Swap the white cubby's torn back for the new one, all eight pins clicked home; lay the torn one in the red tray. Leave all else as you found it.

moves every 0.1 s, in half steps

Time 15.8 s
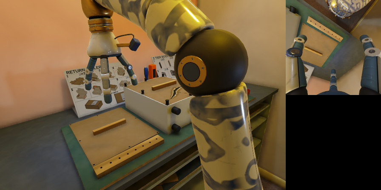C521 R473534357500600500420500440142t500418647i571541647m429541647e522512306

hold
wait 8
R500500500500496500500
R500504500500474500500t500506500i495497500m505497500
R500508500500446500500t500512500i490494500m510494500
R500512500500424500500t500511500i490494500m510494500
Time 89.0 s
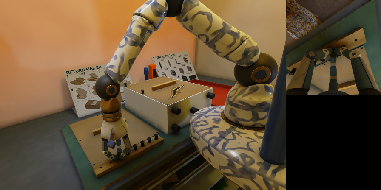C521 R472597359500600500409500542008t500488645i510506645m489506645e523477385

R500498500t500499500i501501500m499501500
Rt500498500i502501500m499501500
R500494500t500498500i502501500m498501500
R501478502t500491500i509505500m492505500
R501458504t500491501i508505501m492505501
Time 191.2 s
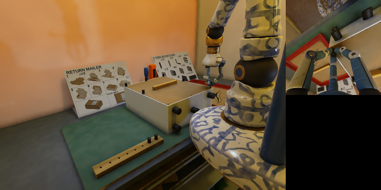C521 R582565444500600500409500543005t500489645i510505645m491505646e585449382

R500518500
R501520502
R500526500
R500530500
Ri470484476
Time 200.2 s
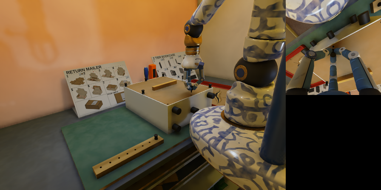C521 R551561422500600500409500542006t500488645i509505646m490505645e584448366

hold
R499508498t500522486i472483476m528484477
R499516498t500523485i471482475m529484476
R500516500t500524485
R500516500i471483474m529484475
R500516500
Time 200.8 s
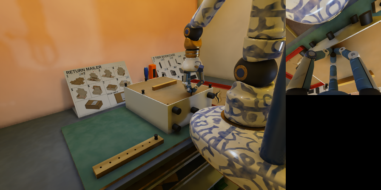C521 R551564422500600500410500543006t500489645i509505645m490505645e583448369

R500518500
R501520502
R501522502
R501526502
R500530500
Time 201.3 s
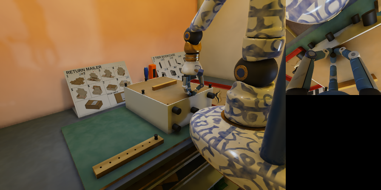C521 R551567422500600500409500542005t500489645i509505645m491505645e582448373

R500528500
R500524500
R500510500
R502498499
R502494499
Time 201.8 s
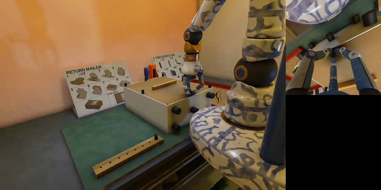C521 R551567422500600500409500542005t500489645i509505644m490506644e582448372

hold
hold
Rt500518489i477486483m523487483
R502494499t500506497i491495496m508495496
Rt500499500i501500500m499500500
R500494500t500499500m499500500
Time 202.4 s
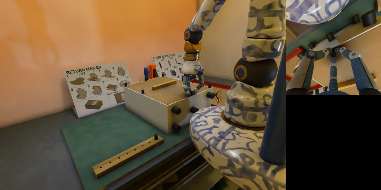C521 R551567422500600500409500543009t500487646i510507646m488507646e582448372

R501494502t500498499i501500499m499500499
R500490500t500498499i501500499m499500499
R500474500t500494500i505503499m496502499
R496458495t500490501i509505500m491505500
R480450483i510505501
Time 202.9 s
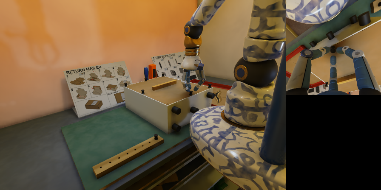C521 R551560422500600500409500543025t500479646i517510645m482510645e584448367

R461454465i506503501m495503501e503504453
R433470444m498501501
R412488428
R402500420
R399502415
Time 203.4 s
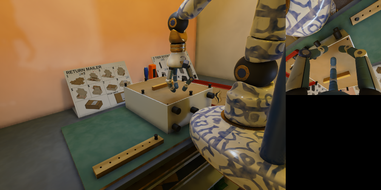C521 R531555405501600501410501543033t500476646i521512646m478512646e584449361

R397502414
R399504415
R409514425
R425532438
R450566461
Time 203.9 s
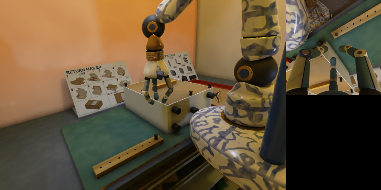C521 R508560386501600501409501543033t500476646i521512646m478512646e575449376

R472598479
R488614492
R496610495
R502596496
R502578499
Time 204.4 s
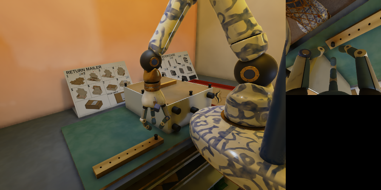C521 R506586384501600500409501543033t500476646i521512646m478512646e555457395

R503550500
R503528500
R500512500
R500506500
hold
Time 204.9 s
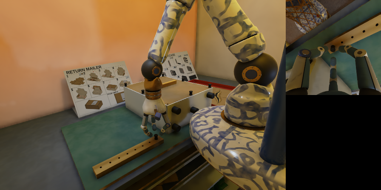C521 R506592384500600500409500542033t500475646i521512646m478512646e549461397

hold
hold
R500512500t500504500i497498500m504498500
R502524499
R502526499t500504500m504498500
R500520500t500504500i497498500m504498500
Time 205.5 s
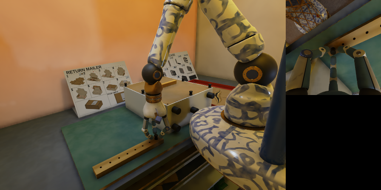C521 R506596384500600500410500543026t500479646i519511646m482511646e545463397

R500510500t500504500i497498500m504498500
R500504500t500504500i497498500m504498500
Rt500504500i497498500m504497500
Rt500504500i497498500m504497500
Rt500504500i496498500m504497500
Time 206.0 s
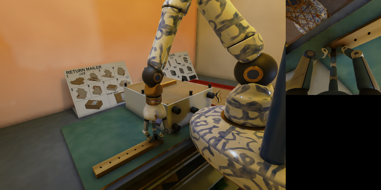C521 R506597384500600500410500543014t500486646i514508646m487507647e544463397

Rt500504500m504498500
Rt500499500i496498500m501500500
Rt500499500i496498500
R500498500t500505498i495497498m507496497
R500494500t500513494i487492491m516491490
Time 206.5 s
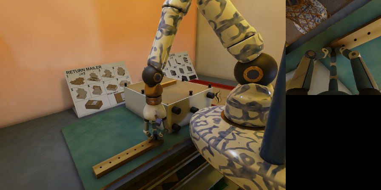C521 R506597384500600500409500543010t500487646i511506647m489506647e544463397

R500484500t500516492i482490488m521488487
R500476500
R500466500
R500452500
R500424500e564468489
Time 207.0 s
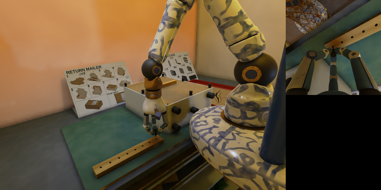C521 R506589384500600500409500542006t500489646i510506646m491506647e551460396

R500398500t500515492i482490488m520488486
R501382502t500517491i480489486m522487484
R504382502t500519489i477488483m524486481
R516396516t500520488i476487482m525485480
R531420534
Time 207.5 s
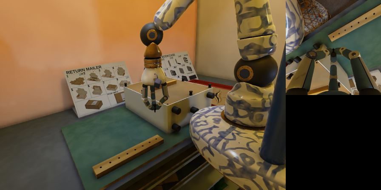C521 R507562385500600500409499542006t500489646i510506646m491506646e572450380

R549452556
R559482568
R554506562
R541520546
R522524526
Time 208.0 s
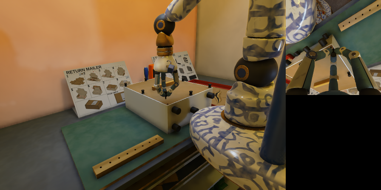C521 R520558399500600500409500542006t500489646i510506646m491506646e579448369

R509518511t500514492i483491489m519489487
R503512503t500513493m518489488
Ri483492489
R500502500
hold
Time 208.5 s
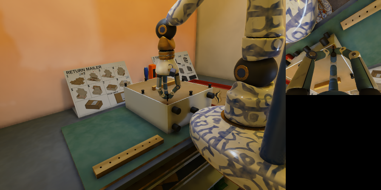C521 R521560401500600500409500542006t500489646i510506646m491506646e579448371

hold
hold
R501508502t500515492i482491488m520489486
R501514504
R501516504
R500516503
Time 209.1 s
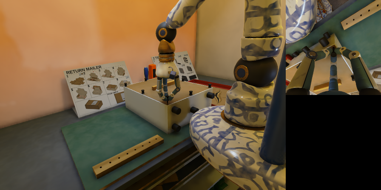C521 R521563401500600500409500543006t500489646i510506646m491506646e578449374

R500516500
R500518500
R502520499t501516491i480490487m521487485
R502522499t501518489i478489484m524486482
R500526500t501521487i475487482m527484479
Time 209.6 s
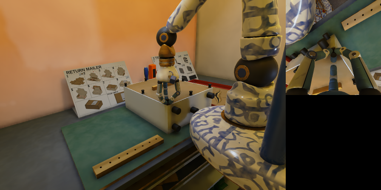C521 R521567401500600500409500543006t500489645i510506645m491506646e576449378

R500530500t501522485i473486479m529483476
R500528500t500524484i471483476m530482474
R500524500
R500510500
R500496500
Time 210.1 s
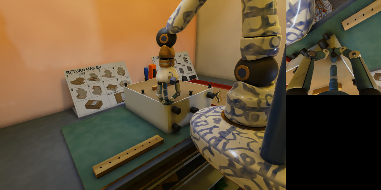C521 R521567401500600500410500543005t500490645i510505645m492506645e576449379

R500494500
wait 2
Rt500519489i477487483m524485482
R500498500t500507497i492495496m509495495
Rt500499500i501500500m500501500
Ri501501500m499501500
R500496500t500499499i501501499m499501499
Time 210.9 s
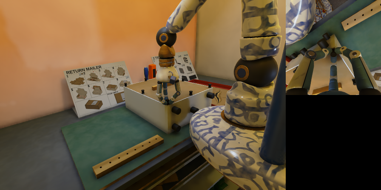C521 R521567401500600500409500543010t500487646i512506646m490507646e576449378

R500492500t500498499i501501499m499501499
R500478500t500494500i504503500m494503500
R500458500t500487500i511507500m487506500
R502434499t500482501i516510501m483509501
R500416500t500482501i517510501m483509501
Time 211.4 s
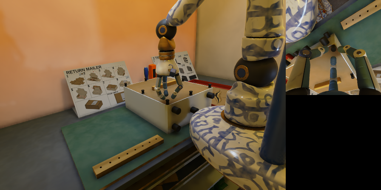C521 R521561401500600500409500542028t500477646i519511645m481511646e579448369

R500408500i511506501
R501410502m495503500
R500420500m498501500e513506456
R500436500
R500456500
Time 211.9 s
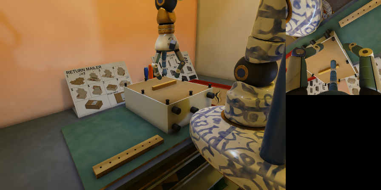C521 R521537401500600500409500543059t500462647i532518647m468519647e584450355

R501472502
hold
R500496500
hold
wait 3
R500502500
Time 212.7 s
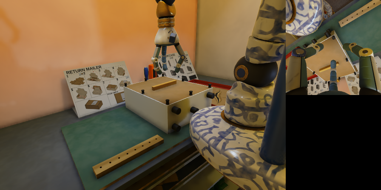C521 R521533401500600500409500543059t500462647i532518647m468519647e584450354

hold
hold
R500500503
hold
hold
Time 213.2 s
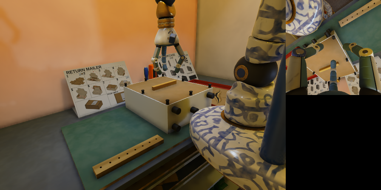C521 R521534402500600500410500543059t500462647i532518647m468519647e584450355

hold
hold
hold
hold
hold
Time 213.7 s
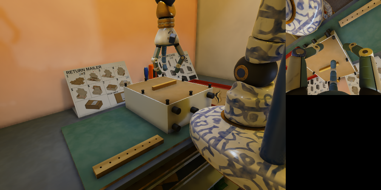C521 R521534402500600500410500543059t500462647i532518647m468519647e584450355

hold
hold
hold
hold
hold
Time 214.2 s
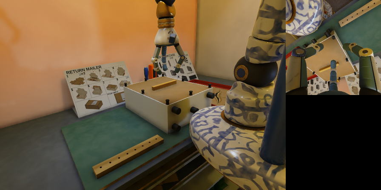C521 R521534401500600500410500543059t500462647i532518647m468519647e584450355

done
